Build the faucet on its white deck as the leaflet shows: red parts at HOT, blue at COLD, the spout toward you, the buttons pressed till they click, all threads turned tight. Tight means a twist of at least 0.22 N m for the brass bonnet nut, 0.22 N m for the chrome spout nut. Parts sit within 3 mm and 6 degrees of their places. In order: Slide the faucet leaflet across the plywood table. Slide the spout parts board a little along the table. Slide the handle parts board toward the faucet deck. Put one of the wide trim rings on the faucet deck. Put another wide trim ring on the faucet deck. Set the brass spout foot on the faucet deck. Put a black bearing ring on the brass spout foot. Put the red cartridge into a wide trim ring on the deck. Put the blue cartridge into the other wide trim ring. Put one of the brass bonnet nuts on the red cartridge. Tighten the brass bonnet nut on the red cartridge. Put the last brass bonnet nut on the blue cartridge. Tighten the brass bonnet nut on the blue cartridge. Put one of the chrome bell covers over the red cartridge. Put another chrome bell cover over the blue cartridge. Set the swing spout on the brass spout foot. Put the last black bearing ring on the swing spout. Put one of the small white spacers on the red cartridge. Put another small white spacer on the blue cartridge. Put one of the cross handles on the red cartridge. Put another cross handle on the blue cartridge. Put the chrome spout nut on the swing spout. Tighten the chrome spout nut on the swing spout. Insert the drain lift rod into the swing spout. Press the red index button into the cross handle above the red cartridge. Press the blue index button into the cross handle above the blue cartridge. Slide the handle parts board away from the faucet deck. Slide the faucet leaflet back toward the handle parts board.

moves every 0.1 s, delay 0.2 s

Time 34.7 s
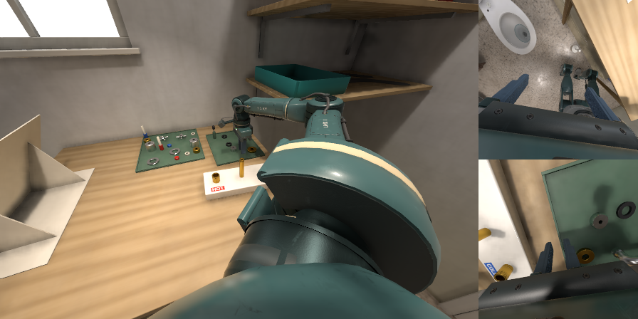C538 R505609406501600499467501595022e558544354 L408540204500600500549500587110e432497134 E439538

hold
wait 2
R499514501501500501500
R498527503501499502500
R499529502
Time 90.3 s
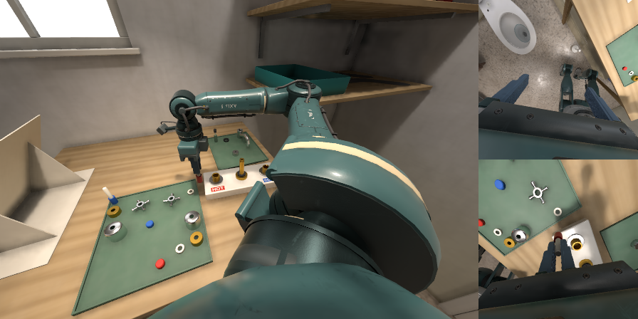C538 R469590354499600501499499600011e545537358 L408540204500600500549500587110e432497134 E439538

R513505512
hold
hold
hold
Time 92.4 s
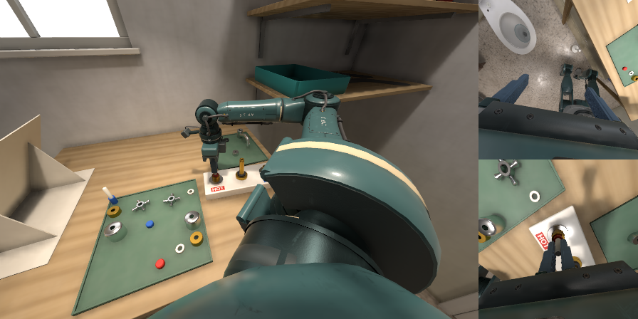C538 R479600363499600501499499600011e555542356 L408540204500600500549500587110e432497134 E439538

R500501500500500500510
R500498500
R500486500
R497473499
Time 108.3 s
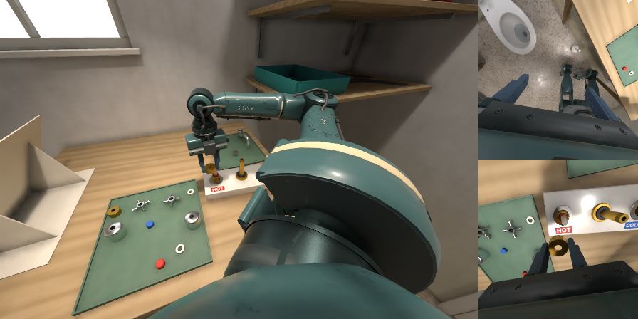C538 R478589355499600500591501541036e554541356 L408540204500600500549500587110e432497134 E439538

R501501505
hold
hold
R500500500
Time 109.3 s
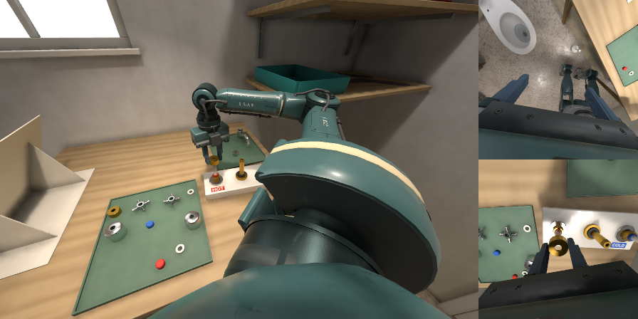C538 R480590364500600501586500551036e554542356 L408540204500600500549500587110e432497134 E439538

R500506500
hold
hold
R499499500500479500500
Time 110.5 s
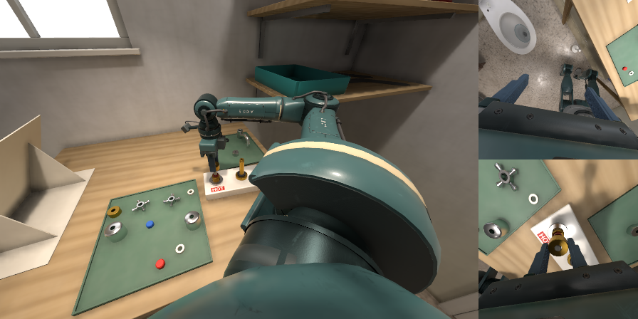C538 R479596364499600500498500600036e555543356 L408540204500600500549500587110e432497134 E439538

R500500499500450500500
R500500500500450500500
R500499500500450500500
R500499500500450500500e500496500 Le500501500
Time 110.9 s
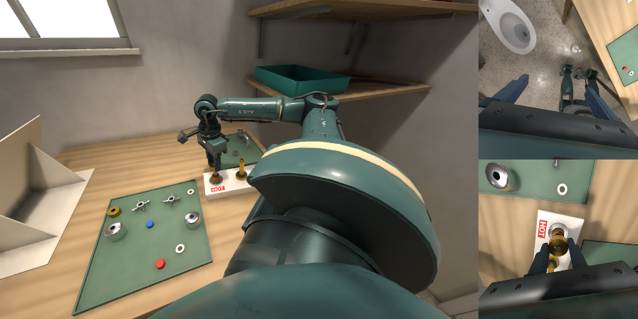C538 R479596363499600501430499572036e555543356 L408540204500600500549500587110e432497134 E439538

R500500500500450499500
R500499500500448500500
R501500500500449500500
R500500500500450500500
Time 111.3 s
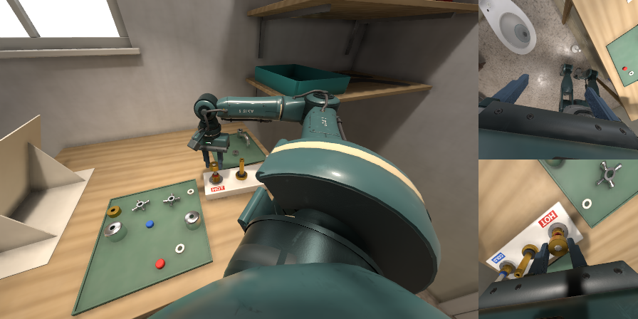C538 R479596363499600501400499506036e554542356 L408540204500600500549500587110e432497134 E439538

R500500500500450500500
R500500500500450499500
R500501500500453500500
R500508500500467500500
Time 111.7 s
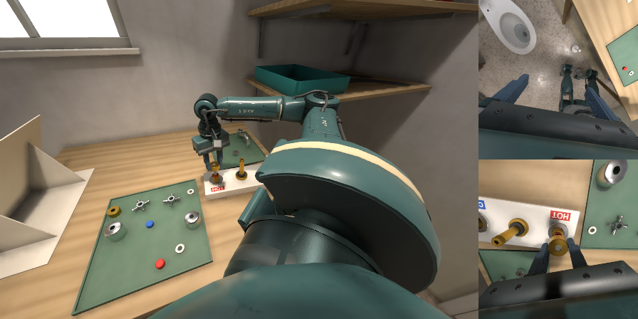C538 R480596363499600500424500435036e555542356 L408540204500600500549500587110e432497134 E439538

R500516500500482500500
R500519500500490500500
R500518500500492500500
R500513500
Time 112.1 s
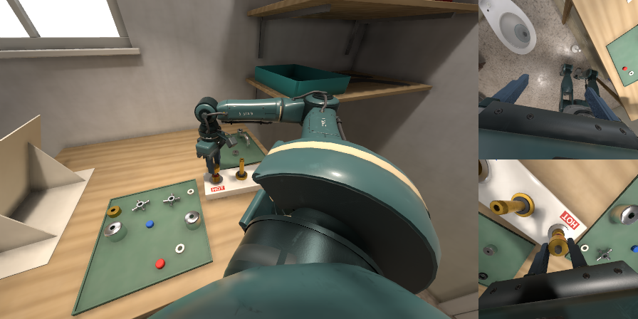C538 R480599363500600500465500406036e555543356 L408540204500600500549500587110e432497134 E439538

R500507500
hold
R500501500500504500500
R500501500500523500500
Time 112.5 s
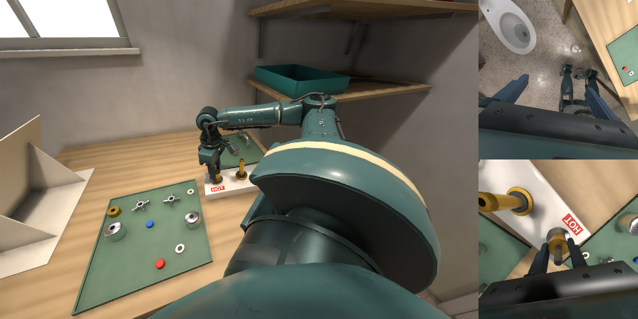C538 R480605363500600501472500404036e554543356 L408540204500600500549500587110e432497134 E439538

R500501500500543501500
R500501500500553501500
R499501500500556500500
R499501500500556500500
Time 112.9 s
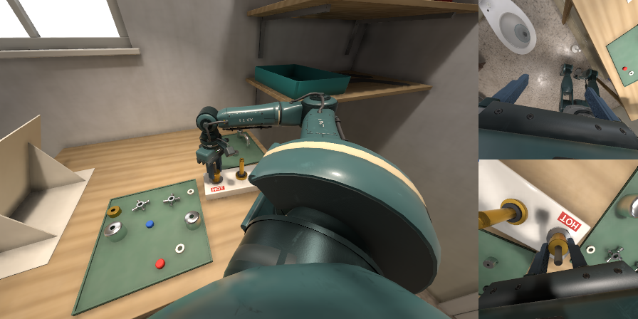C538 R480605363500600501443500418036e554543356 L408540204500600500549500587110e432497134 E439538

R499501500500555501500
R500501500500556500500
R500501500500556500500
R499501500501555501500e500497500 Le500500501
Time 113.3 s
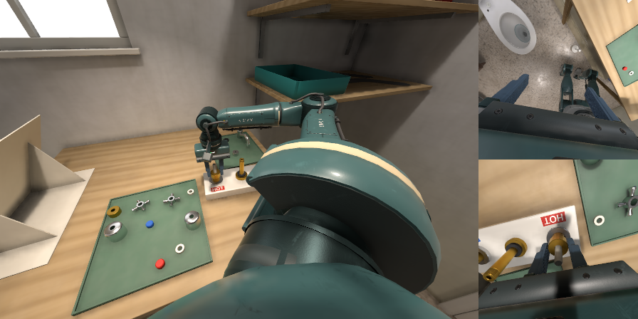C538 R480605363500600500401500486036e554544356 L408540204500600500549500587110e432497134 E439538

R499501500501555500500
R499501500500555501500
R500501500500555501500
R500501500500555501500
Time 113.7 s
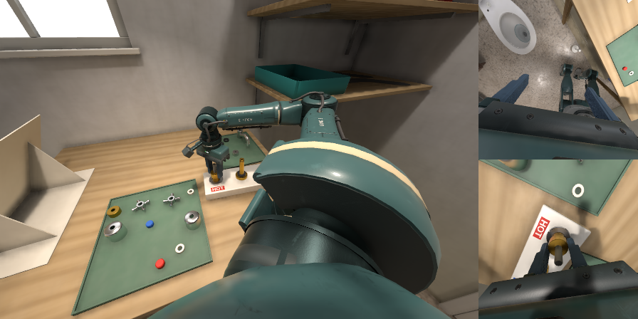C538 R479605363500600501423500564036e554543356 L408540204500600500549500587110e432497134 E439538

R500501500500555501500
R500501500501555500500
R500501500501555500500
R500501500500555500500
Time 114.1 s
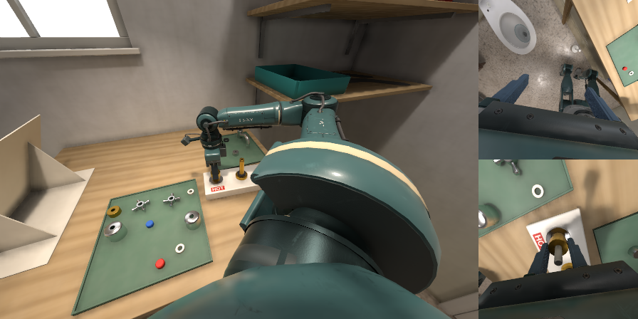C538 R480605363499600500495500600036e554543356 L408540204500600500549500587110e432497134 E439538

R500501500500555500500
R500501500501555500500
R500501500500555500500
R500501500500555500500
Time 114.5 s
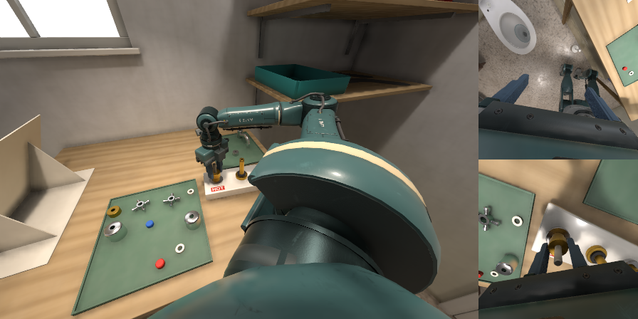C538 R480605364499600500570500572036e554543356 L408540204500600500549500587110e432497134 E439538

R500500500500555500500e499498500
R500500500500555500500
R500500500500555500500
R500500500500555500500
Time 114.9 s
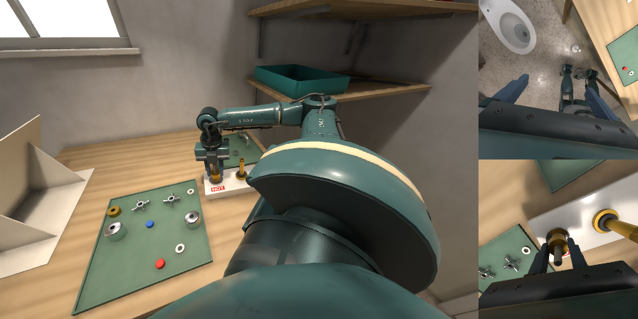C538 R480605363499600501600501498036e554544356 L408540204500600500549500587110e432497134 E439538

R500500500500555500500
R500500500500555500500
R500500500500551500500
R500500500500532500500
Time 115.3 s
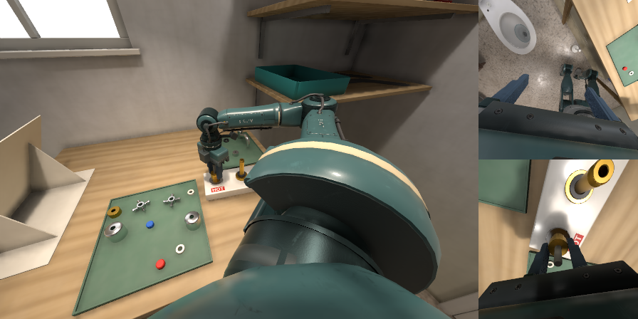C538 R480606363500600501566501425036e554544356 L408541204500600500549500587110e432498134 E439538

hold
R500500500500502500500
hold
hold
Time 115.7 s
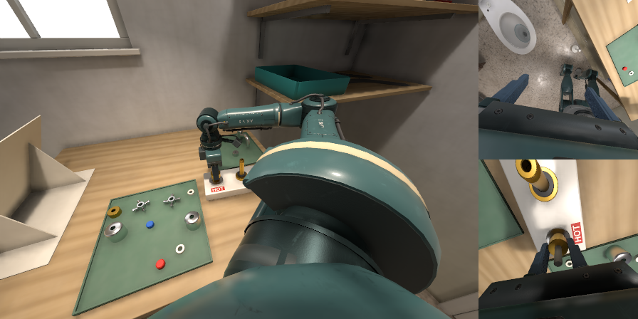C538 R480606363500600500523500403036e554544356 L408541204500600500549500587110e432498134 E439538

R500500500500500500510
hold
hold
hold
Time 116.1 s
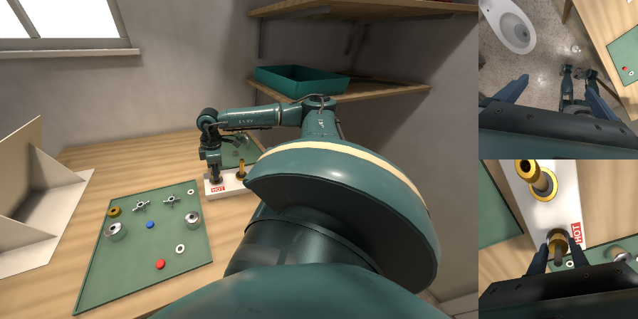C538 R480606363500600500523500403044e554544356 L408541204500600500549500587110e432498134 E439538

R500500500500496500500
R500500500500477500500
R500500500500457500500
R500500500500447500500
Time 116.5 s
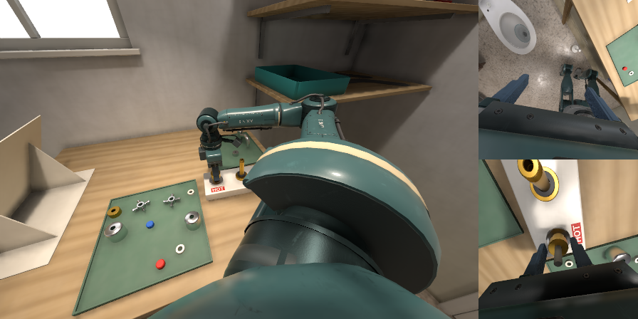C538 R480606363500600500529500404046e554544356 L408541204500600500549500587110e432498134 E439538

R500500500500445500500
R500500500500445500500
R500500501500445500500
R500500500500445500500
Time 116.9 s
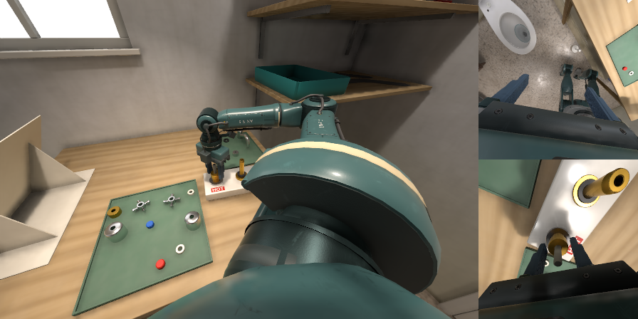C538 R480606363500600500588501453046e554544356 L408541204500600500549500587110e432498134 E439538

R500500500500445500500
R500500500500446500500
R500500500500446500500
R500500500500445500500
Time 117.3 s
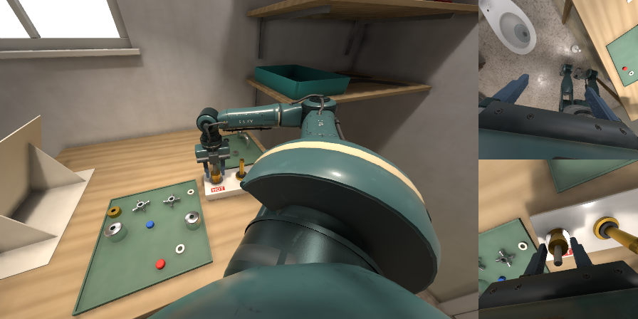C538 R480606364500600501595500533046e554545356 L408541204500600500549500587110e432498134 E439538

R499500500500445500500
R500500500500445500500
R500501500500445500500
R500500500500445500500
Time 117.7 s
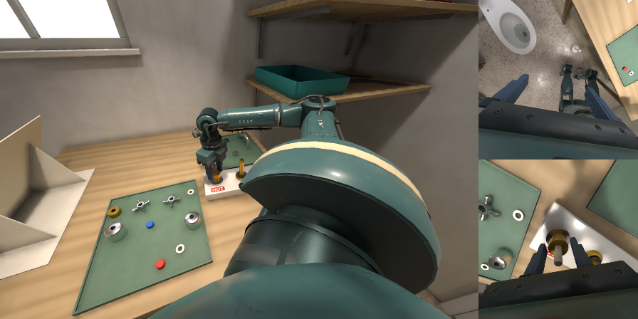C538 R479606364500600501541500591046e554545356 L408541204500600500549500587110e432498134 E439538

R500500500500445500500
R500500500500446500500
R500500500500446500500e499496500 Le500500500
R500500500500445500500
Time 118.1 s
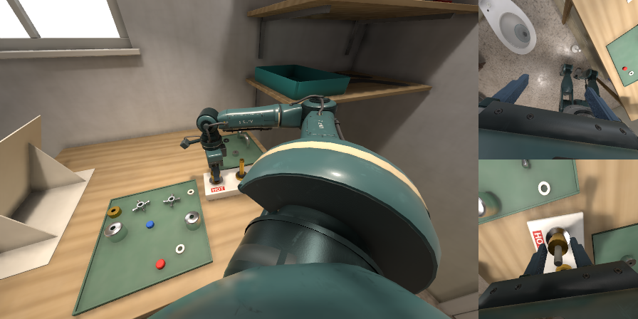C538 R480606364499600501460499592046e554545356 L408541204500600500549500587110e432498134 E439538

R500499500500445500500
R501501499500445499500
R500500500500445499500
R500500500500445500500
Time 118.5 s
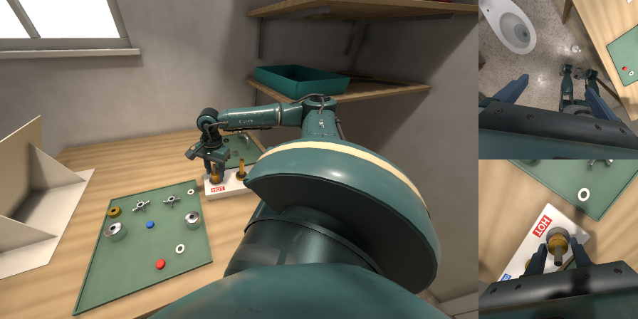C538 R480606363499600501406499534046e554544356 L408541204500600500549500587110e432498134 E439538

R500500500500445500500
R500500500500445500500
R500500500500445500500
R500500500500446499500
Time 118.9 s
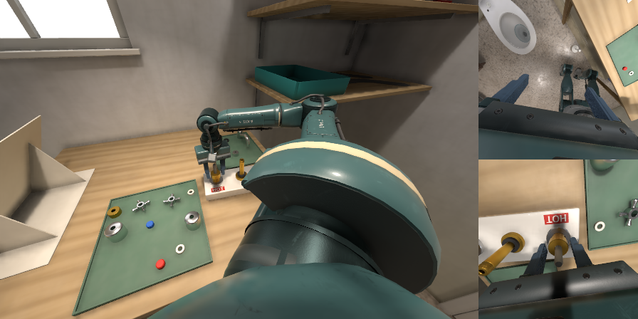C538 R480606363499600501412500453046e554544356 L408541204500600500549500587110e432498134 E439538

R500500500500449499500
R500500500500468500500
R500500500500489500500
R500500500500498500500
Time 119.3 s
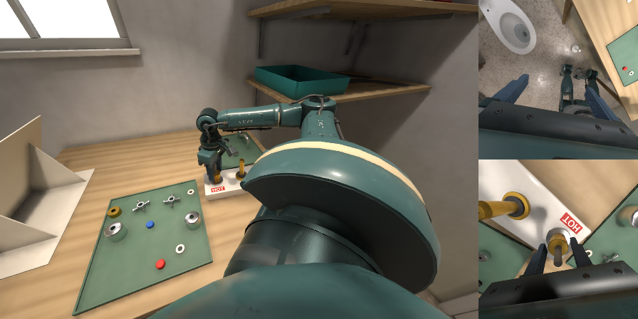C538 R480606363500600501468500405046e554545356 L408541204500600500549500587110e432498134 E439538

hold
hold
R500500500500500500460
R500500500500500500460
R500500500500500500460
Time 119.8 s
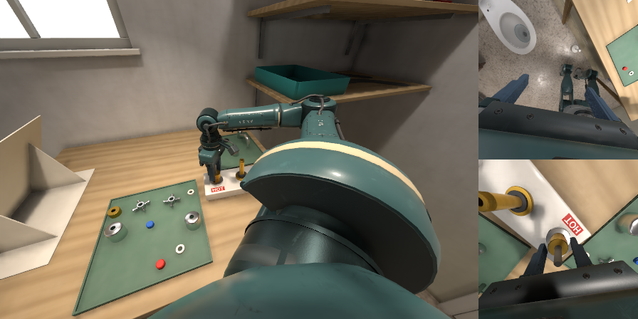C538 R480606363500600501472500404046e554545356 L408541204500600500549500587110e432498134 E439538

R500500500500501500463
R500500500500504500500
R500500500500523500500
R500500500500544500500
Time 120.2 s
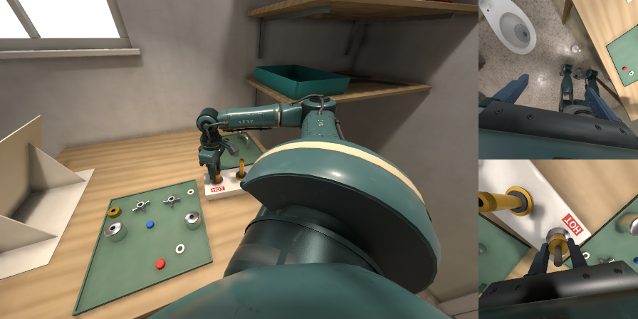C538 R480606363500600501471500404036e554545356 L408541204500600500549500587110e432498134 E439538

R500500500500553500500
R500500500500554500500
R500500500500555500500
R500500500500555500500
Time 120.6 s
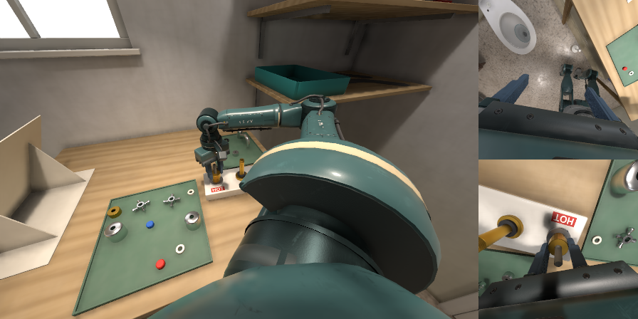C538 R480606363500600501420500440036e554545356 L408541204500600500549500587110e432498134 E439538

R500500500500555500500
R500500500501555500500
R499500500501555500500
R499500500500555501500e500496500 Le500500500
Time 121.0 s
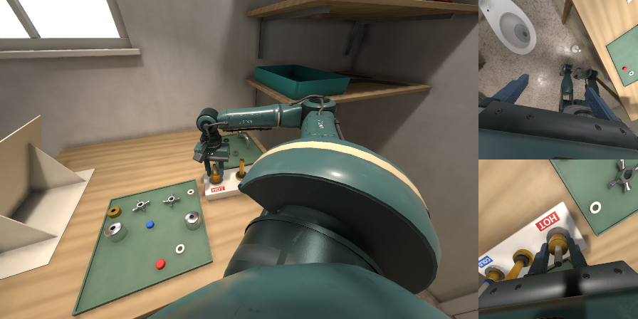C538 R480606363500600500402500518036e554545356 L408541204500600500549500587110e432498134 E439538

R499500500500555501500
R499500500500555500500
R500500500501555500500
R500500500501555501500
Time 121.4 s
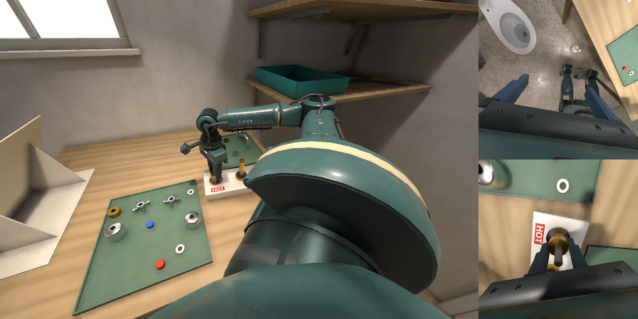C538 R480606363500600500447500584036e554544356 L408541204500600500549500587110e432498134 E439538

R499500500501555500500
R499500500501555500500
R499500500501555501500
R500500501501555500500
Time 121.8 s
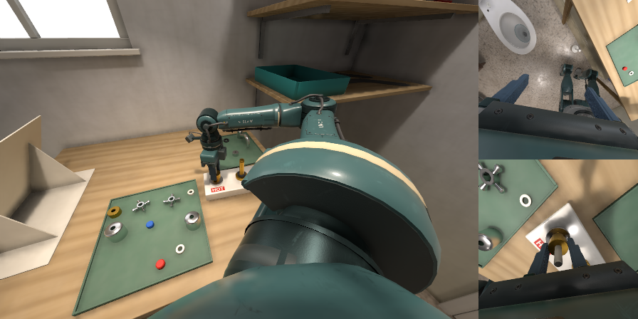C538 R480606363500600500526500597036e554544356 L408541204500600500549500587110e432498134 E439538

R500500501501555500500
R500500501501555500500
R500500501501555500500
R500500500501555500500
